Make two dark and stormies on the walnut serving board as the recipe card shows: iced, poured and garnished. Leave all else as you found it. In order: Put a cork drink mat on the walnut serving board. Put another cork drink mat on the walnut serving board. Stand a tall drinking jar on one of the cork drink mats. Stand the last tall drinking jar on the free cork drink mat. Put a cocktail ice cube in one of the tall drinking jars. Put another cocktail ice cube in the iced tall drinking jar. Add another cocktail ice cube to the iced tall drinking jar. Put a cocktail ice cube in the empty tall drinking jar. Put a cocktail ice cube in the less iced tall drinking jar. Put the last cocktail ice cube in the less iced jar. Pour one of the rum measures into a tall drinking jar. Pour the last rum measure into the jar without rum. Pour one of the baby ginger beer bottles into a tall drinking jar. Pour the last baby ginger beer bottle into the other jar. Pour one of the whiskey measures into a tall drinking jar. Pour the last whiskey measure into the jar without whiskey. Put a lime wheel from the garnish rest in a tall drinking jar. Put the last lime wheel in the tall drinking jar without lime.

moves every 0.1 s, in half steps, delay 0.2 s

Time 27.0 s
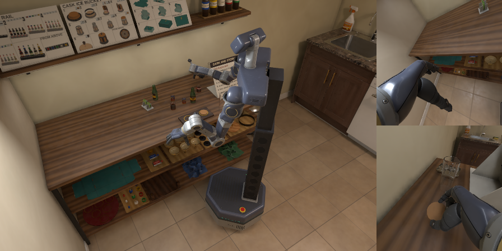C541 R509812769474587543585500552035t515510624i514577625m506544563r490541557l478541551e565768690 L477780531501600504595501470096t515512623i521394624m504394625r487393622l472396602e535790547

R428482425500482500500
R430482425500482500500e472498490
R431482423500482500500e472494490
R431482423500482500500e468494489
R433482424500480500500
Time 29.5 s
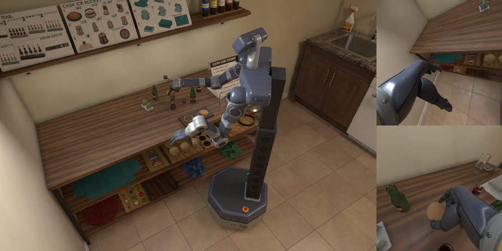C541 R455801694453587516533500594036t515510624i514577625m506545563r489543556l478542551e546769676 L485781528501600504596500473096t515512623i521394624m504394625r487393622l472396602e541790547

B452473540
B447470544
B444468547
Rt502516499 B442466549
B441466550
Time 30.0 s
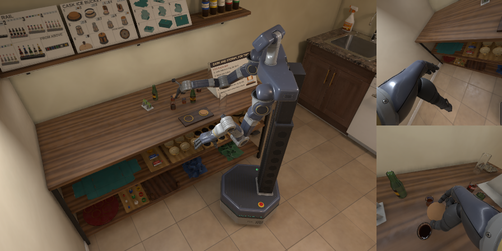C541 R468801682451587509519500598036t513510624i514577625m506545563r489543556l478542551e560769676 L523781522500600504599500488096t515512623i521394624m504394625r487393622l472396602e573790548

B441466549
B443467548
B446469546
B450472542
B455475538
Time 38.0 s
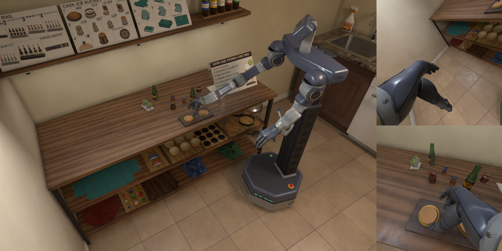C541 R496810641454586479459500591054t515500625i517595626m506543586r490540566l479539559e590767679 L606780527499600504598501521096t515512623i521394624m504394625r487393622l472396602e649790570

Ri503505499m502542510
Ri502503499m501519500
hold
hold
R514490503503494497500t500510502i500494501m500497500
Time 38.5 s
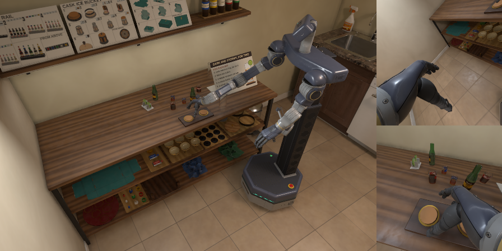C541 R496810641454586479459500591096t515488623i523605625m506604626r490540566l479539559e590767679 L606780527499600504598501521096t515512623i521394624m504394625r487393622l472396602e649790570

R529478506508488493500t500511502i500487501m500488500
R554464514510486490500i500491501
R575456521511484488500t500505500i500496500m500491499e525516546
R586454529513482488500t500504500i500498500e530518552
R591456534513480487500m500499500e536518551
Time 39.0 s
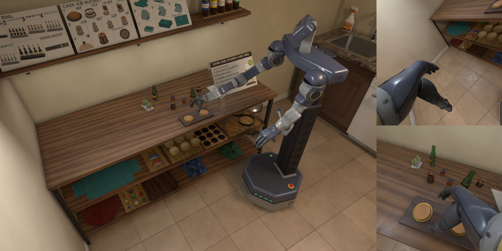C541 R505804643461590480451497587081t515498625i524595626m506595626r490540566l479539559e592769683 L606780527499600504598501521096t515512623i521394624m504394625r487393622l472396602e649790570

R591458541509480488500m500499500e542520550
R591460544506480489500t500505500m500497500e550520550
R590462546506478491500t500500499m500499500e557520549
R588462548504476493500t500499500e561518548
R587460552502476492500e566516545
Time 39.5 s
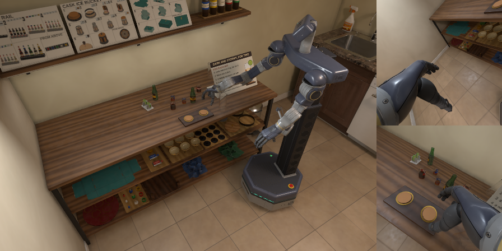C541 R529793653473595482435496576074t515503625i523593626m506591625r490540566l479539559e604775698 L606780527499600504598501521096t515512623i521394624m504394625r487393622l472396602e649790570

R587458552500476492500e567514541
R585458549501476494500e566510537
R580460546501476496500
R564476535501478496500
R546496522501482494500
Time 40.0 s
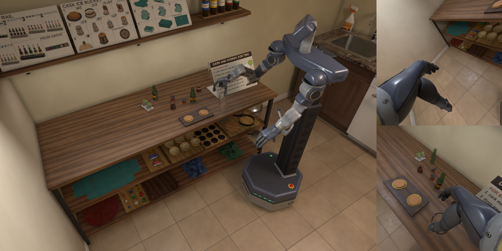C541 R552782666482596479420498559076t515501625i523593626m506592625r490540566l479539559e622779709 L606780528499600504598501521096t515512623i521394624m504394625r487393622l472396602e649790570

R524504511501490496500
R507502504500496498500
hold
hold
R500510498
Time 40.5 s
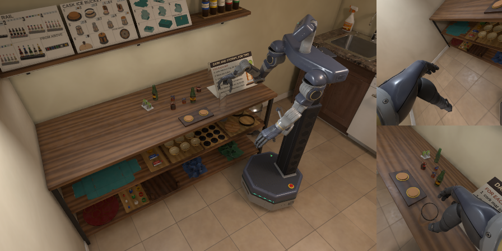C541 R560781670487597477413500550076t515501625i523593626m506592625r490540566l479539559e633781711 L606780528499600504598501521096t515512623i521394624m504394625r487393622l472396602e649790570

R499524496
R497536493e525510489
R496540491e529510490
R496540491e528512486
R498538491e525510487
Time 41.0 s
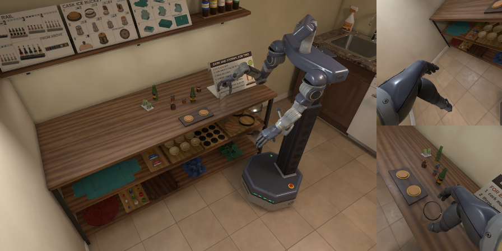C541 R559787669488597478414501550076t515501625i523593626m506592625r490540566l479539559e636783710 L606780528499600504598501521096t515512623i521394624m504394625r487393622l472396602e649790570

R499530494
R501520496
R500508498
R502502498
hold
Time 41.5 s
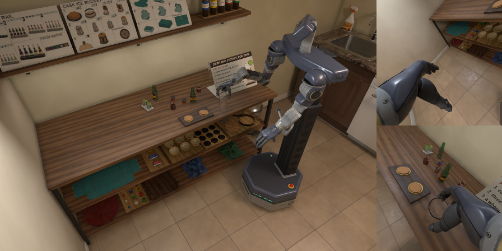C541 R558795667487597478414500550076t515501625i523593626m506592625r490540566l479539559e642785707 L606780528499600504598501521096t515512623i521394624m504394625r487393622l472396602e649790570

Rt500503500i500497500m500496500
Rt500504500i500496500m500495500
Rt500504500i500496500m500495500
Rt500504500i500496500m500495500
Rt500504500i500496500m500495500
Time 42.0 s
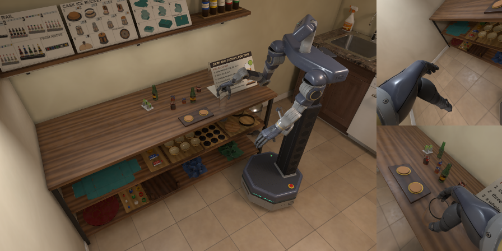C541 R558795667487597477414500550070t515504625i523590626m506588625r490540566l479539559e643785707 L606780528499600504598501521096t515512623i521394624m504394625r487393622l472396602e649790570

Rt500504500i500496500m500495500
Rt500504500i500496500m500495500
Rt500504500i500496500m500495500
Rt500504500i500496500m500499500
Rt500499500i500495500m500501500
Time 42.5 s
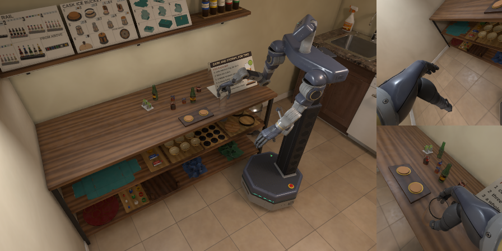C541 R558795667487597477414500550058t515509625i523584626m506582625r490540566l479539559e643785707 L606780528499600504598501521096t515512623i521394624m504394625r487393622l472396602e649790570

Ri500495500
Rt500505500i500498500m500497500
Rt501519498i500494499m500491498r500501498l500500498
Rt502531494i499489498m500486496r500500497
Rt502533493i499485498m500485496l501500497
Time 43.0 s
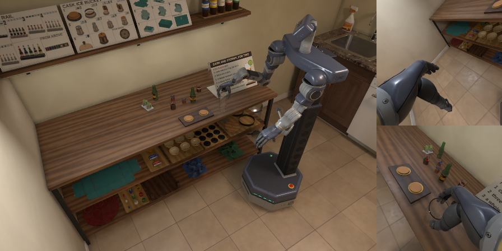C541 R558795667487597477414500550055t515510625i524580626m506581625r490540566l479539559e643785707 L606780528499600504598501521096t515512623i521394624m504394625r487393622l472396602e649790570

Rt502533493i499483498m500482496r500500497
Ri498482497r500500497l501501498
Rl500500498
Ri498483497r500500497l500500498
R502496500
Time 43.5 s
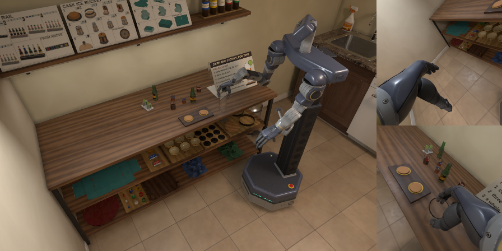C541 R558795667487597477414500550052t515512625i524579626m507580625r490540562l479540556e643785707 L606780528499600504598501521096t515512623i521394624m504394625r487393622l472396602e649790570

R502480500t502533492r500501497l500501498
R500462500
R485452495502502502500
R463450490501504504500t503533492i498484497r500501498l500501498
R437464480499506506500e407470512
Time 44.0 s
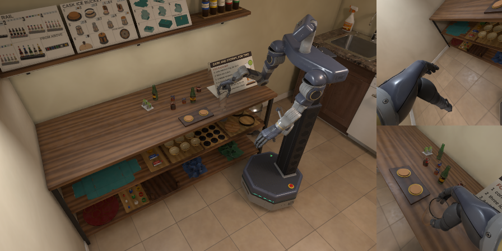C541 R558790667487597478414500550052t515512624i524579625m507580625r490541558l478541553e639785707 L606780528499600504598501521096t515512623i521394624m504394625r487393622l472396602e649790570

R416480471499506506500e405464506
R409484468500506502500e403460495
R411478466500506500500r500502499e403454485
R415474467500504498500e408450480
R421478468500504498500e422452475
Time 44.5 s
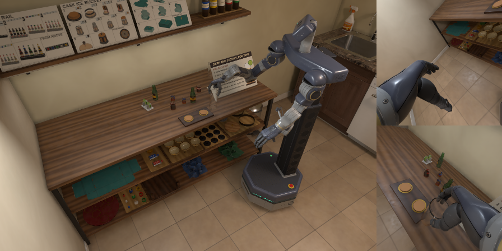C541 R537783661484596478416498555052t515513624i524579625m507580625r490542557l478542551e615776709 L606780528499600504598501521096t515512623i521394624m504394625r487393622l472396602e649790570

R438492476500504498500e448468476
R458506485e471484483
R481506494
hold
R503498503
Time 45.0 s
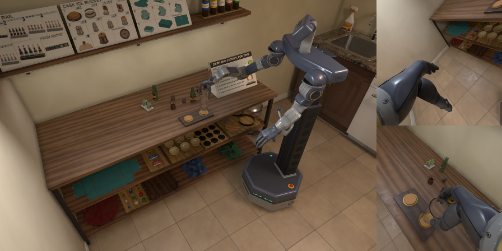C541 R520781654486597479418500557052t515513624i524579625m507580626r490543556l478542551e597766703 L606781527499600504598501521096t515512623i521394624m504394625r487393622l472396602e649790570

hold
hold
hold
R502508498
R504518499
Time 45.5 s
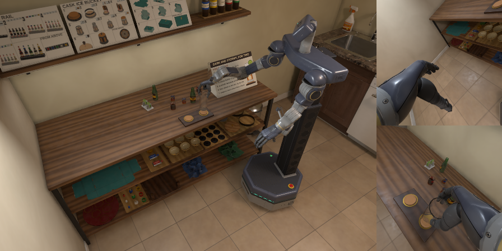C541 R520781654485597479418500557052t515513624i524579625m507580626r490543556l478542551e597766703 L606780528499600504598501521096t515512623i521394624m504394625r487393622l472396602e649790570

R504526499
R502526498
R502520500
R502514500t502525496i499488499m499487497
Rt501509499i500496499m500495499
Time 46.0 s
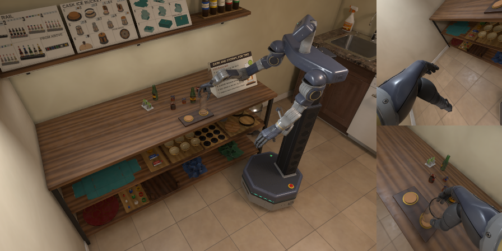C541 R520787654485597479418500557052t515513624i524579625m507580626r490543556l478542551e599769702 L606780528499600504598501521096t515512623i521394624m504394625r487393622l472396602e649790570

Rt500499500i500501500m500501500
Rt500498500i500502500m501502500
Rt500497500i500503500m500503500
Rt500497500i500504500m500504500
Rt499490500i500512500m500511500r500498504l500499501
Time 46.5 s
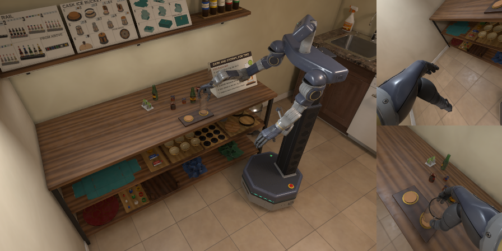C541 R520789654485597479418500557057t516510624i524581626m507582626r490543556l478542551e600770702 L606780528499600504598501521096t515512623i521394624m504394625r487393622l472396602e649790570

Ri500510500r500499503l501498505
Rt500494500i500506500m500506500r500498507l500499504
Rt500499500r500500504l500499503
Rr500500504l500500502
Rr500500502
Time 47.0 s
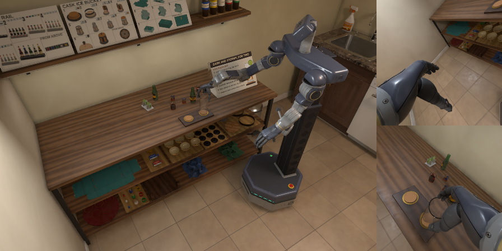C541 R520788654485597479418500557077t515501625i524592626m507592626r490541561l478540555e600770702 L606780528499600504598501521096t515512623i521394624m504394625r487393622l472396602e649790570

Rr500500502l501500502
hold
Rr500500502l500500502
R504496501r500499501
R505478503
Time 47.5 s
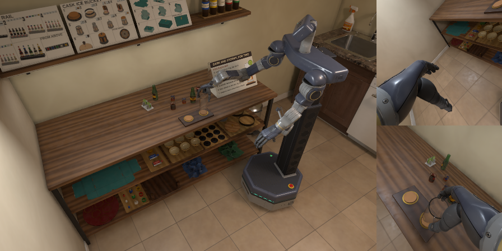C541 R520789654485597479418500557076t515501625i524592626m507592626r490541564l479540557e600770702 L606780528499600504598501521096t515512623i521394624m504394625r487393622l472396602e649790570

R508458510r500499501l500500501e488482510
R512440513e481474512
R515430518500500498500e477468511
R522426529506500491500e473460512
R531430546512500484500l501499500e472454516
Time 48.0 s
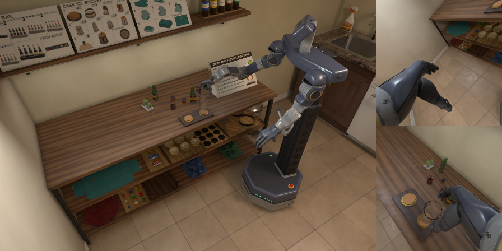C541 R521779656485597479418500557076t515501625i524592626m507592626r490540566l478540559e598767704 L606780528499600504598501521096t515512623i521394624m504394625r487393622l472396602e649790570

R538438561517502479500e475450521
R540444570518506475500e479446528
R538452570516506475500e487424550
R534462571515504477500e499398571
R533464581515504477500e515390579
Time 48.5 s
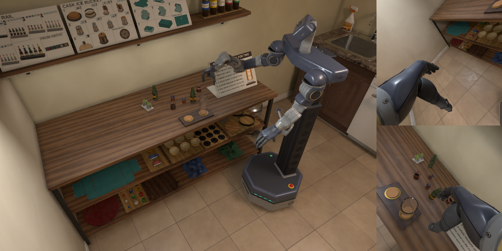C541 R531762671502600491420507560076t515501625i524592626m507592626r490540566l479539559e592755709 L606780528499600504598501521096t515512623i521394624m504394625r487393622l472396602e649790570

R534462589513504476500e527392572
R530462595511502480500e543400567
R527466600508498483500e556410561
R525472602505494487500e562434553
R520478603502492492500e564468545
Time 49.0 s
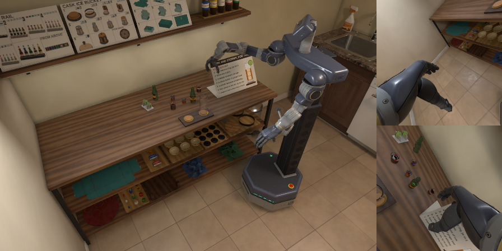C541 R539752695522598503424515563076t515501625i524592626m507592626r490540566l479539559e598727729 L606780528499600504598501521096t515512623i521394624m504394625r487393622l472396602e649790570

R516484604500488498500e569492540
R513490607497484503500e572506536
R509496608496482507500e569516530
R507502608496482509500e566524525
R505508608494482511500e562530518 Le500500500
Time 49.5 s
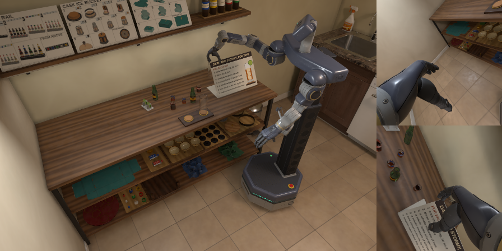C541 R544748724525597506418518554076t515501625i524592626m507592626r490540566l479539559e617719742 L606780528499600504598501521096t515512623i521394624m504394625r487393622l472396602e649790570

R502516605493480513500e555534512
R500524602495480513500e548536506
R500530602495482513500e536540502
R499536600495482513500e523536499
R499544598495484513500e513534497
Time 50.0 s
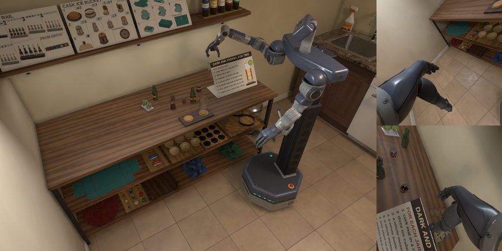C541 R543753754514599503408511538076t515501625i524592626m507592626r490540566l479539559e633727746 L606780528499600504598501521096t515512623i521394624m504394625r487393622l472396602e649790570

R498550594495486511500e499530494
R499556588498486510500e487526493
R501566580498486508500e481522492
R501570570498488508500
R502564548501492506500
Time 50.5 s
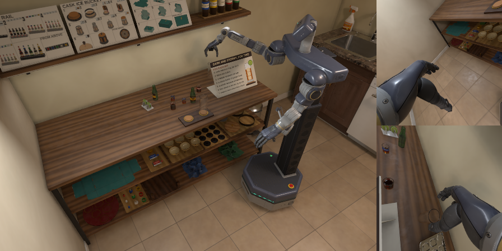C541 R542767780503600500403503524076t515501625i524592626m507592626r490540566l479539559e634735745 L606780528499600504598501521096t515512623i521394624m504394625r487393622l472396602e649790570

R501554525502494502500
R500530508
hold
R503498497
hold
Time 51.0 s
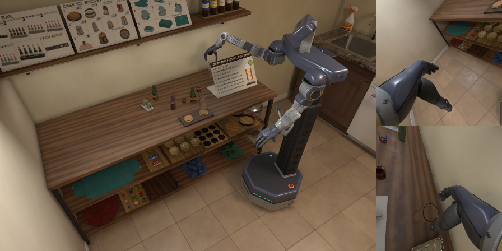C541 R542780790501600499402501518076t515501625i524592626m507592626r490540566l479539559e629739743 L606780528499600504598501521096t515512623i521394624m504394625r487393622l472396602e649790570

hold
hold
hold
R501496496
hold
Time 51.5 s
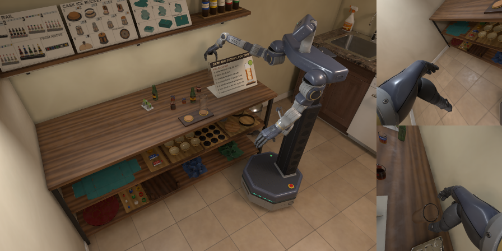C541 R542780790501600500402501518076t515501625i524592626m507592626r490540566l479539559e630740743 L606780528499600504598501521096t515512623i521394624m504394625r487393622l472396602e649790570

hold
hold
R504510499
R504524499
R504536499502500502500
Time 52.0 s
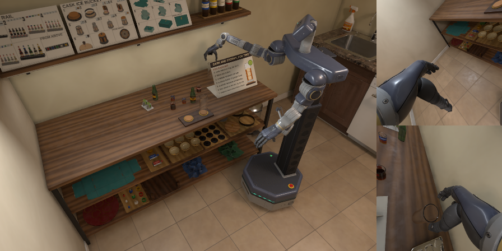C541 R542780790501600500402501518076t515501625i524592626m507592626r490540566l479539559e629740743 L606780528499600504598501521096t515512623i521394624m504394625r487393622l472396602e649790570

R504540499
R504542499
R502538498
R503530497
R503518497
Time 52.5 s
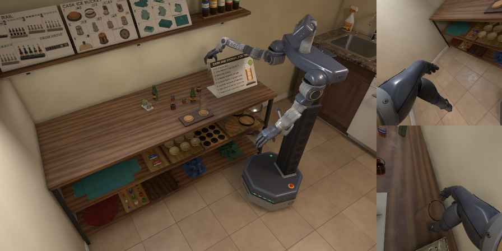C541 R542791790500600500402500518076t515501625i524592626m507592626r490540566l479539559e630745741 L606780528499600504598501521096t515512623i521394624m504394625r487393622l472396602e649790570

R502508498
hold
R502498498
Rt500503500i500497500m500496500
Rt500504500i500496500
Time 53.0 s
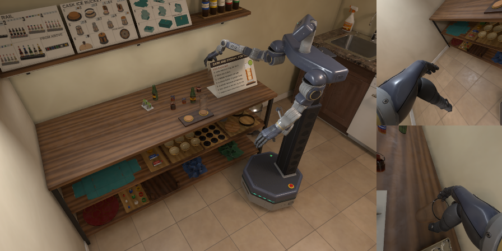C541 R542795790500600500402500518076t515501625i524592626m507592626r490540566l479539559e629747740 L606780528499600504598501521096t515512623i521394624m504394625r487393622l472396602e649790570

Ri500496500m500495500
Rt500504500i500496500m500495500
Rt500504500i500496500m500495500
Rt500504500i500496500m500495500
Rt500504500i500496500m500495500
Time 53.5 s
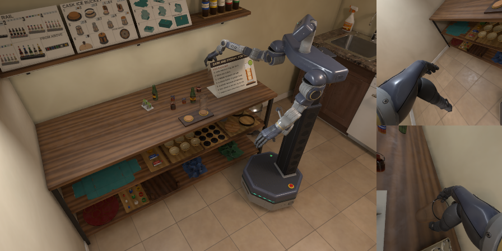C541 R542795790500600500402500518066t515506625i524587626m507586626r490540566l479539559e629747740 L606780528499600504598501521096t515512623i521394624m504394625r487393622l472396602e649790570

Rt500504500i500495500m500495500
Rt500504500m500494500
Rt500499500i500495500m500499500
Ri500495500
Rt500501500i499500500m500498499
